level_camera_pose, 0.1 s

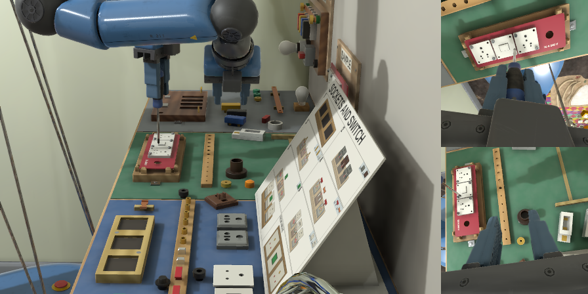R 21 329 1207, 0 75 67, 100 1 0, 37. L -126 356 1338, 0 100 0, -44 0 -90, 22. Base. Camera 510, 0 34 94, 100 -1 0
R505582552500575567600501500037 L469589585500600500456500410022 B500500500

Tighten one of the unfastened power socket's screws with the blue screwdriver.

L471589584500600500501500400000
